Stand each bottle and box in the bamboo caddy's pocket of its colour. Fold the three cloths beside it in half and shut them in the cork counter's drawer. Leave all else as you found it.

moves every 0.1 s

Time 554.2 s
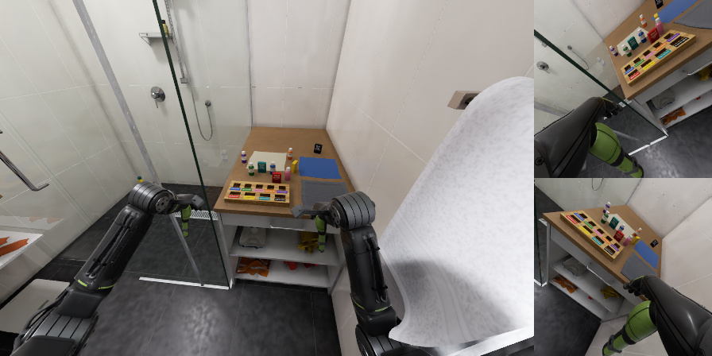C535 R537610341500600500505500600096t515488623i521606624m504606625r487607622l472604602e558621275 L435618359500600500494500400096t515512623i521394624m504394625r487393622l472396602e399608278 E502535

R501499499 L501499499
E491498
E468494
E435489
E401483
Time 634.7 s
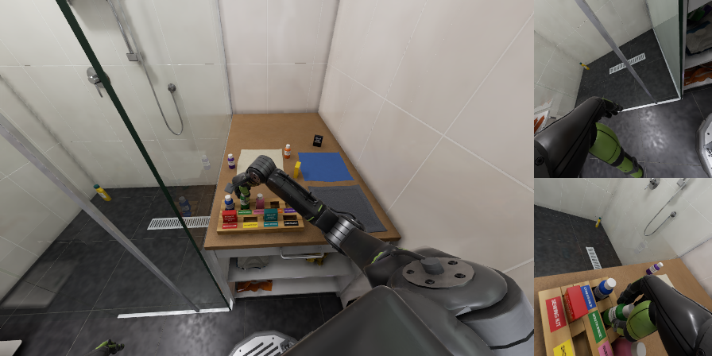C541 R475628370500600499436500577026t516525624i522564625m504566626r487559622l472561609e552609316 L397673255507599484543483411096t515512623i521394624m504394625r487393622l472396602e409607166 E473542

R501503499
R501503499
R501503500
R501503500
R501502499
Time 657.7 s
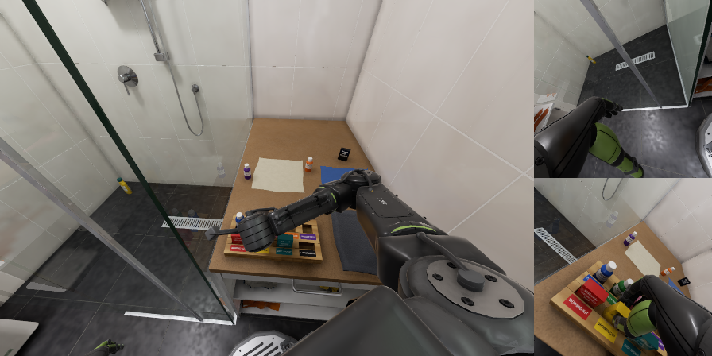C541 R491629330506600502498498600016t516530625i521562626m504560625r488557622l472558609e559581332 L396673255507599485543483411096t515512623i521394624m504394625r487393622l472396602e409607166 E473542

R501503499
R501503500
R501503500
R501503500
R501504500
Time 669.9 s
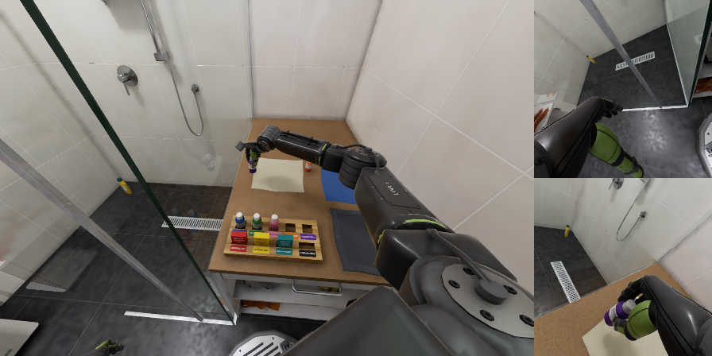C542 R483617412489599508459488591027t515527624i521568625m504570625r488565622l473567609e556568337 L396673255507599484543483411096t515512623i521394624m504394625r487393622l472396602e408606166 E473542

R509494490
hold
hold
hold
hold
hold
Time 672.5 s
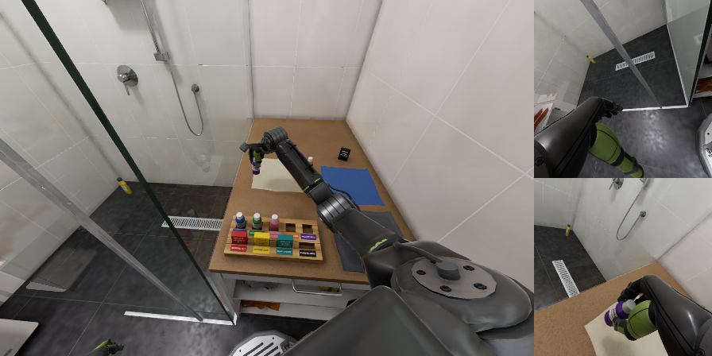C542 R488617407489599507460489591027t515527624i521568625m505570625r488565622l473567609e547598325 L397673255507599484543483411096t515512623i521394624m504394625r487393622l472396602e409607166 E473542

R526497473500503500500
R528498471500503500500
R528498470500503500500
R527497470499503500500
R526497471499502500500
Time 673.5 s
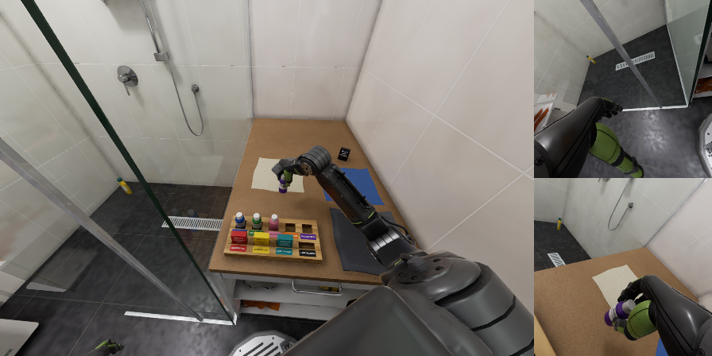C541 R516615375490599509469488594027t515527624i521568625m505570625r488565622l473567609e579608305 L396673255507599485543483411096t515512623i521394624m504394625r487393622l472396602e408607166 E473542

R526498470499503500500e524503475
R523498469
R521498467
R519499466
R518500465
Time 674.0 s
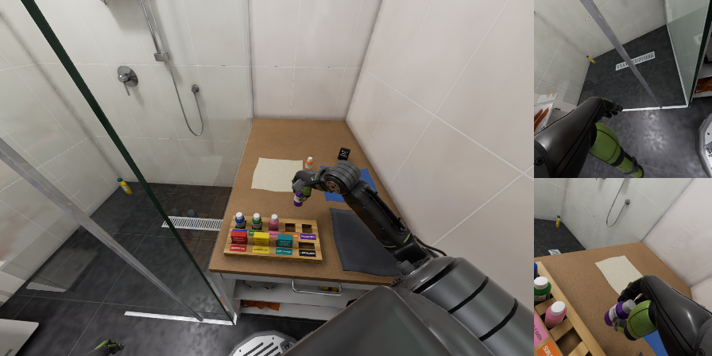C541 R528614358490599509472488595027t515527624i521568625m505570625r488565622l473567609e591609289 L396673255507599485543483411096t515512623i521394624m504394625r487393622l472396602e408607166 E473542

R517501466
R515504469
R510514476
R506524483
R502524491
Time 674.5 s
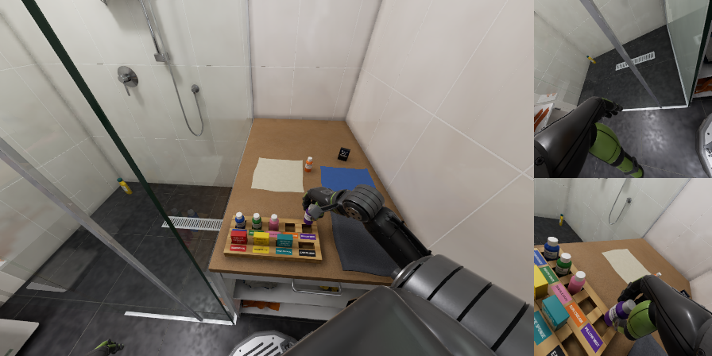C541 R535620343490599509472488595027t515527624i521568625m505570625r488565622l473567609e596611270 L396673255507599485543483411096t515512623i521394624m504394625r487393622l472396602e408607166 E473542

R500518495
R500510498
hold
hold
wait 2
R499500501
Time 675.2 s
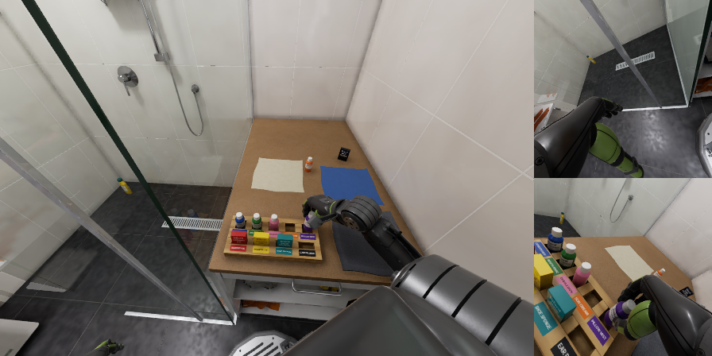C541 R535625341490599509472489595027t515527624i521568625m505570625r488565622l473567609e596612265 L396673255507599485543483411096t515512623i521394624m504394625r487393622l472396602e408607166 E473542

R499500502
R499500502
hold
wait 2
R499500500
R499502499
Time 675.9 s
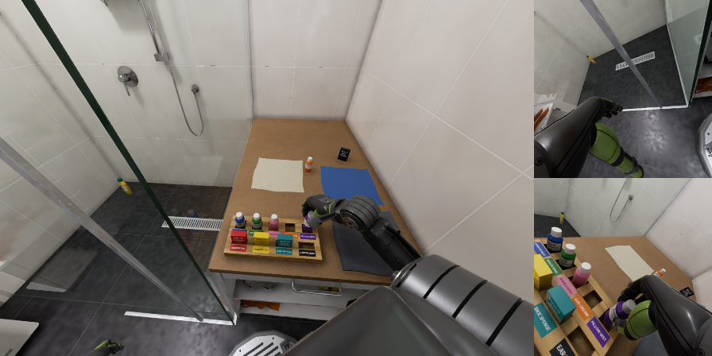C541 R535626342490599509472489595027t515527624i521568625m505570625r488565622l473567609e596613266 L396673255507599485543483411096t515512623i521394624m504394625r487393622l472396602e408607166 E473542

R499503500
R500503500
R500503500
R500504500
R500504501
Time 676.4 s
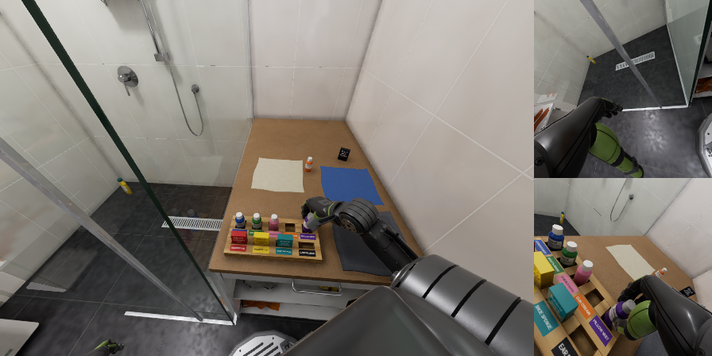C541 R534628342490599509472489595027t515527624i521568625m505570625r488565622l473567609e595613264 L396673255507599485543483411096t515512623i521394624m504394625r487393622l472396602e408607166 E473542

R500503501
R500503500
R500504500
R499504500
R500504500
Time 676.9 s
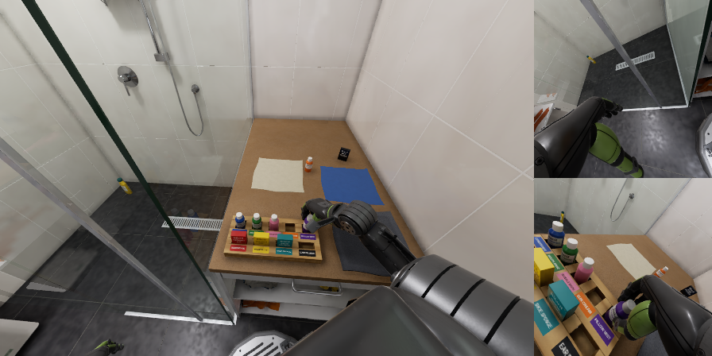C541 R534630342490599509472489595027t515527624i521568625m505570625r488565622l473567609e595613263 L396673255507599485543483411096t515512623i521394624m504394625r487393622l472396602e408607166 E473542

R500504501
R500503501
R500503500
R500504500t502509498i499494499m500495498
R500504500
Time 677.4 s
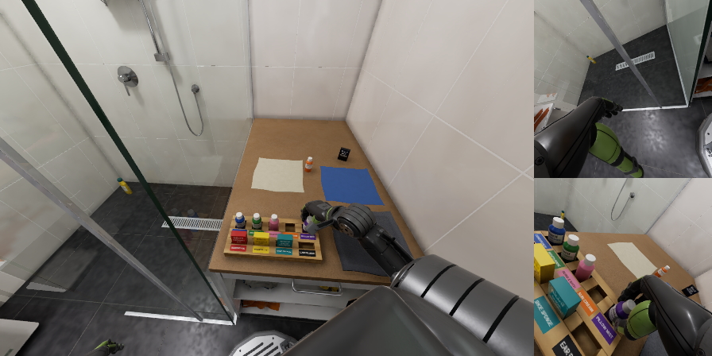C541 R535633342490599509472489595027t515527624i521568625m504570625r488565622l473567609e595614261 L396673255507599485543483411096t515512623i521394624m504394625r487393622l472396602e408607166 E473542

R500503501
hold
R500499500
hold
R500500501
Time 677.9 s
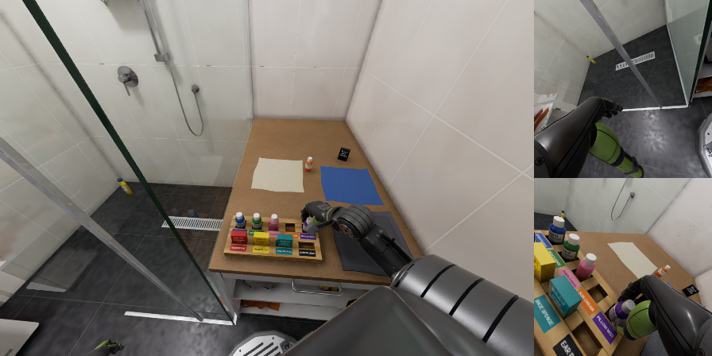C541 R535633341490599509472489595027t516527624i521568625m504569624r488565622l473567609e595614261 L396673255507599485543483411096t515512623i521394624m504394625r487393622l472396602e408607166 E473542

Rt499510498
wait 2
Rt500507498i499496499m500497499
Rt500503500i500499500m500499500
Rt500499500i500501500m500501500r500501500l500501500
Rt500497500i500503500m500503500r500504500l500504500
Rt500495500i500505500m500505500r500506500l500506500
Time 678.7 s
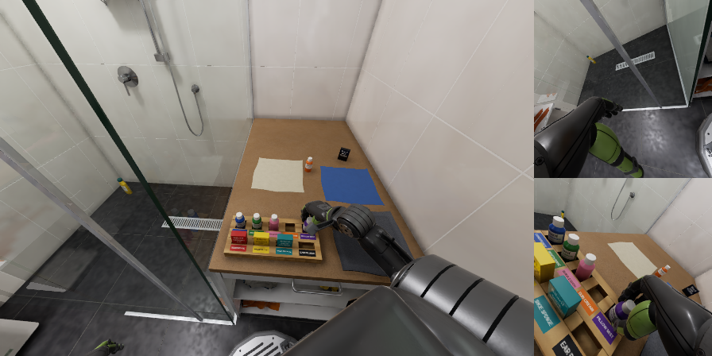C541 R535633342490599509472489595030t516525625i521569625m504571625r487566622l473568609e595614261 L396673255507599485543483411096t515512623i521394624m504394625r487393622l472396602e408607166 E473542

Rt500489499i500510500m500510500r500511500l500512500
Rt500492499i500507500m500505500r500510500
Rt499495500
hold
hold
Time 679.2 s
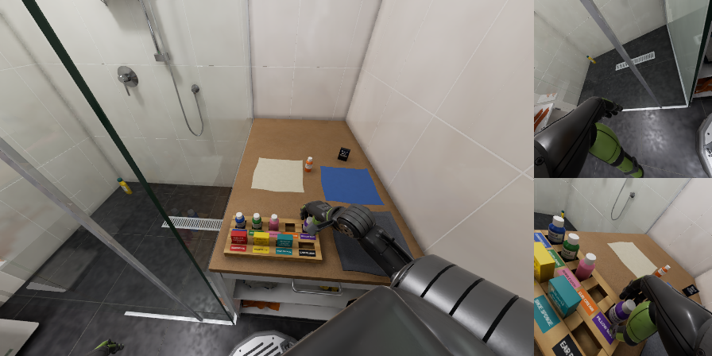C541 R535633342490599509472489595048t515515624i521578625m504578625r487578622l473580609e595614261 L396673255507599485543483411096t515512623i521394624m504394625r487393622l472396602e408607166 E473542

R499490501t500501500
R499479501
R500470501
R501467504
R503475517500502500500
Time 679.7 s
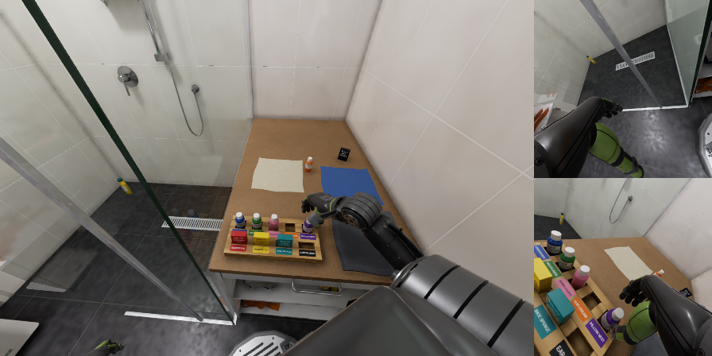C541 R535622342490599509472488595047t515516624i521578625m504577625r487578622l473580609e596612269 L396673255507599485543483411096t515512623i521394624m504394625r487393622l472396602e408607166 E473542

R504486529500503500500
R506495537499504499500
R507498541500504499500
R507499541500504499500
R507499540500504500500
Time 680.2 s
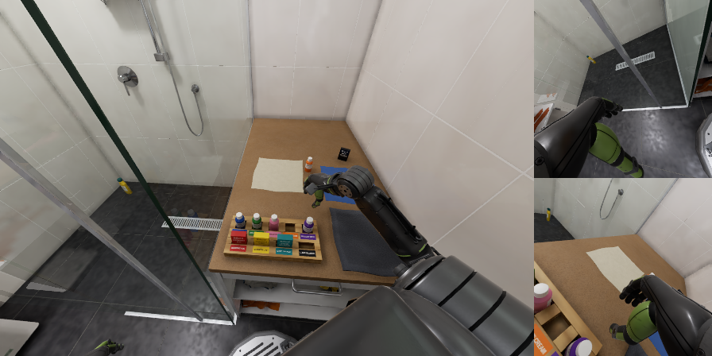C541 R538618361492599509478490597047t515516624i521578625m504577625r487578622l473580609e594609285 L396673255507599485543483411096t515512623i521394624m504394625r487393622l472396602e408607166 E473542

R507499541500504500500
R507499541500504499500
R507499540500504499500
R506499540501504499500
R506499540501504499500
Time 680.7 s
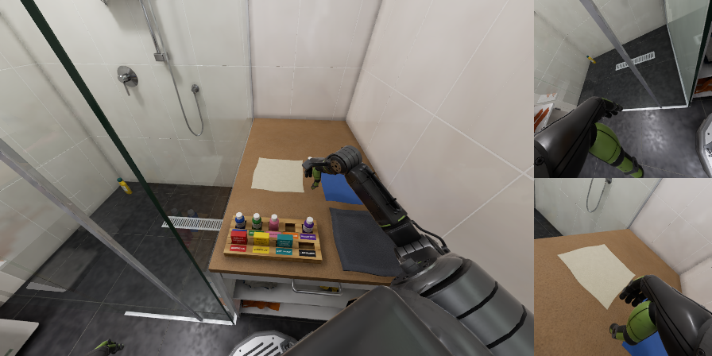C541 R543618384494599508486491599047t515516624i521578625m504577625r487578622l473580609e589605299 L396673255507599485543483411096t515512623i521394624m504394625r487393622l472396602e408607166 E473542

R507498540500504500500
R507498540500504500500
R507499540501504499500
R506499540501504499500
R506498540500504499500
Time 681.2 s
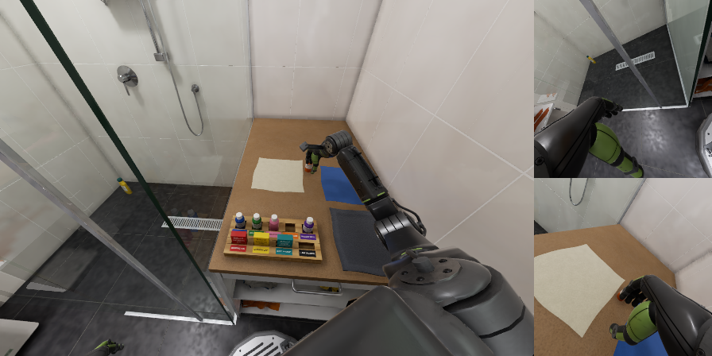C541 R547617406495600508493492599047t515516624i521578625m504577625r487578622l473580609e580599313 L396673255507599484543483411096t515512623i521394624m504394625r487393622l472396602e408607166 E473542

R507498540500504499500
R507499540501504500500
R507502539501504500500
R505506537
R503507528501501499500
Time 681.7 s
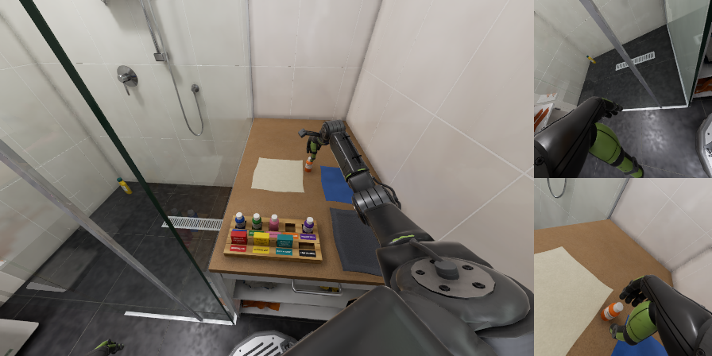C542 R552619428496600507499493600047t515516624i521578625m504577625r487578622l473580609e566588327 L396673255507599484543483411096t515512623i521394624m504394625r487393622l472396602e408607166 E473542

R502506518
R501503509
hold
hold
hold
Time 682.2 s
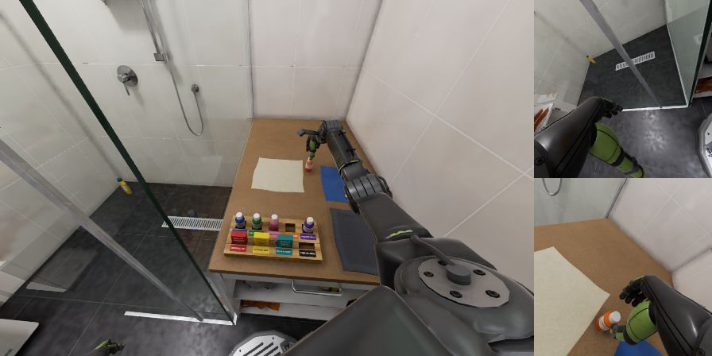C542 R552621433496600508500492600047t515516624i521578625m504577625r487578622l473580609e562584330 L396673255507599484543483411096t515512623i521394624m504394625r487393622l472396602e408607166 E473542

hold
hold
R500499497
hold
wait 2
R500499499
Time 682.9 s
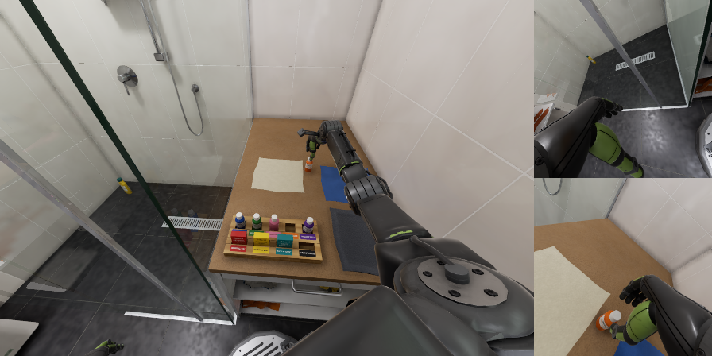C542 R552621433497600508500492600047t515516624i521578625m504577625r487578622l473580609e562585330 L396673255507599484543483411096t515512623i521394624m504394625r487393622l472396602e408607166 E473542

R500502499
R500504499
R500504499
R500504499
R500504498
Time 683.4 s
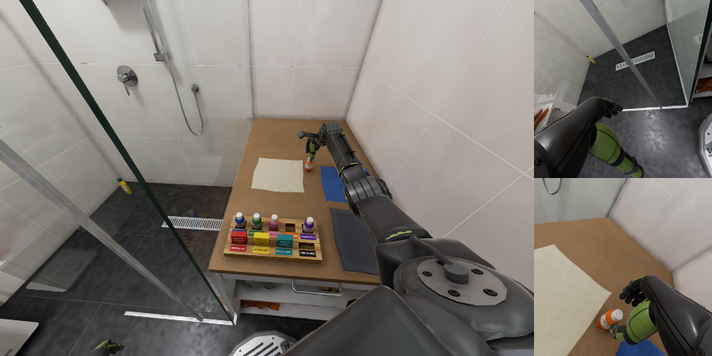C542 R552623433496600508500492600047t515516624i521578625m504577625r487578622l473580609e562585330 L396673255507599484543483411096t515512623i521394624m504394625r487393622l472396602e408607166 E473542

R500504498
R500504499
R500505499
R501505499
R501505499
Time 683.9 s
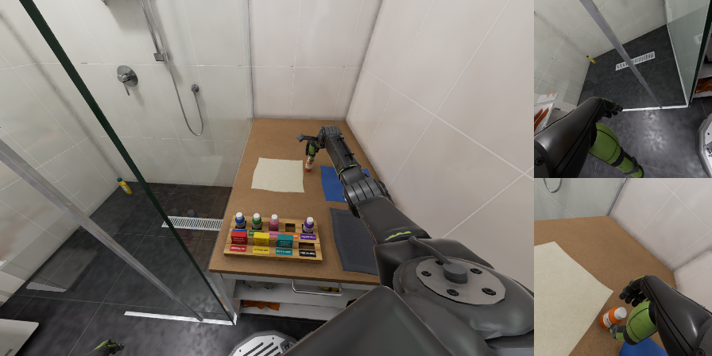C542 R553627433496600508500492600047t515516624i521578625m504577625r487578622l473580609e562586329 L396673255507599484543483411096t515512623i521394624m504394625r487393622l472396602e408607166 E473542

R500504499
R500504499
R501504498
R500504498
R500504499
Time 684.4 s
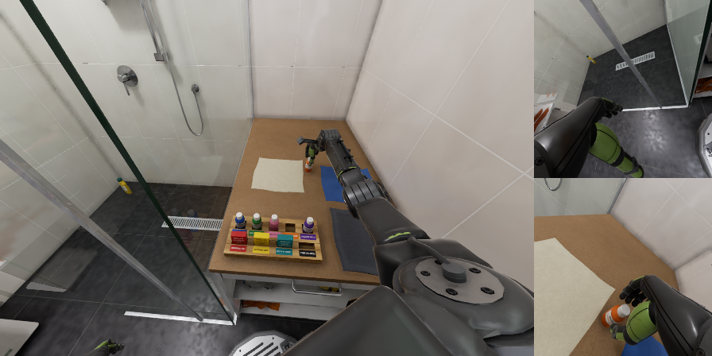C542 R553630432496600508500492600047t515516624i521578625m504577625r487578622l473580609e562587329 L396673255507599484543483411096t515512623i521394624m504394625r487393622l472396602e408607166 E473542

R500504499
R500503499
R500504499
R500504499
R500504499
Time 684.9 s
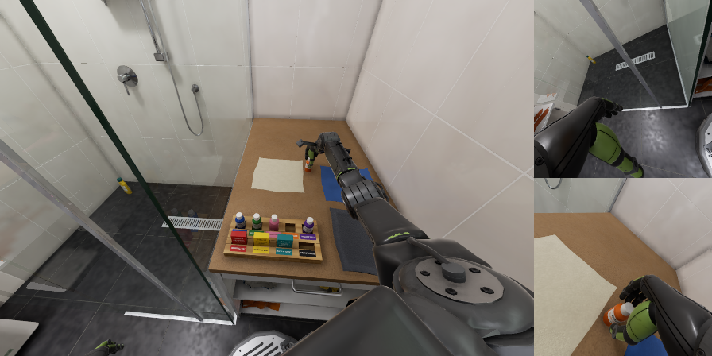C542 R553633432497600508500492600047t515516624i521578625m504577625r487578622l473580609e561588329 L396673255507599484543483411096t515512623i521394624m504394625r487393622l472396602e408607166 E473542

R501504499
R500502499
hold
hold
hold
Rt500505500i500495500m500496501r500495500l500496500
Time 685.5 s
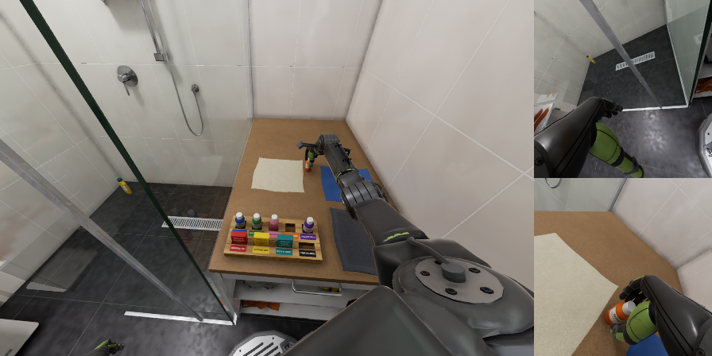C542 R553634432496600508500492600047t515516624i521578625m504577625r487578622l473580609e561588329 L396673255507599484543483411096t515512623i521394624m504394625r487393622l472396602e408607166 E473542

hold
Rt500505500i500495500m500495500r500495500l500496500
Rt500504500i500495500m500494500r500495500l500496500
Rt500504500i500495500m500495500r500495500l500496500
Rt500504500i500495500m500495500r500495500l500496500
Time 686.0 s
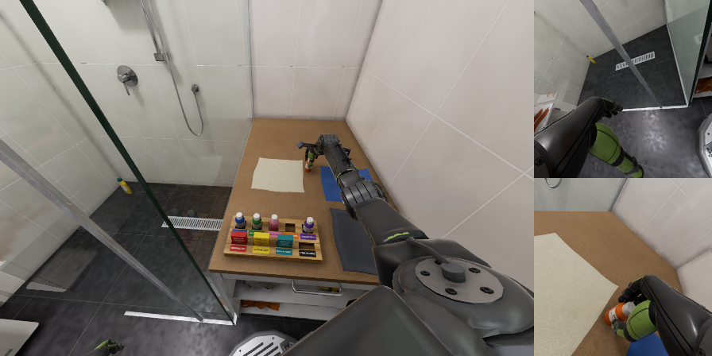C542 R553634432496600508500492600031t515524624i521569625m504569626r487569622l473573609e561588329 L396673255507599484543483411096t515512623i521394624m504394625r487393622l472396602e408607166 E473542

Rt500504500i500495500m500494500r500495500l500495500
Rt500499500i500495500m500499500r500495500l500495500
Rt500499500i500495500r500495500l500495500
Rt500505499i500499500m500498499r500495500l500494500
Rt501511498i500499499m500496499r500497500
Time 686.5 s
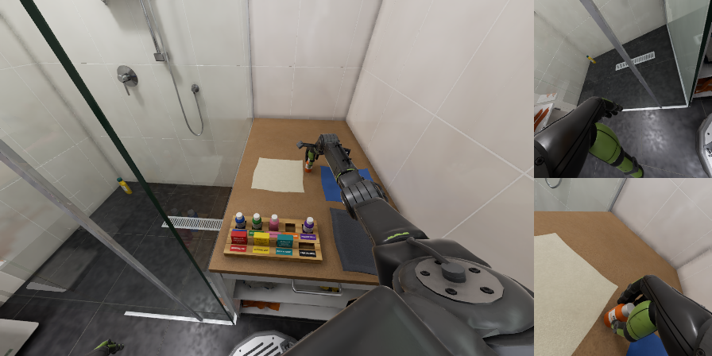C542 R553634432496600508500492600028t515524625i521565626m504567626r487561622l472564609e561588329 L396673255507599484543483411096t515512623i521394624m504394625r487393622l472396602e408607166 E473542

Rt501510498m500497499
Ri500497499m500496499
Ri500496499
hold
Rt499508498
hold
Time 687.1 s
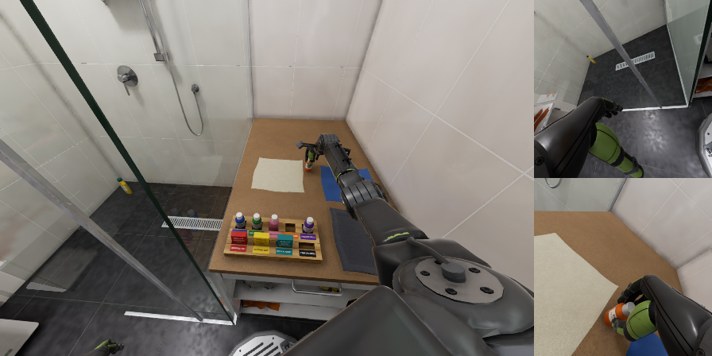C542 R553634432497600508500492600026t516525624i521566625m504568626r488561622l472563609e561588329 L396673255507599484543483411096t515512623i521394624m504394625r487393622l472396602e408607166 E473542

R500495499
R500486499
R500476498
R500467497
R497468492500498500500t500509498i500495499m500495498
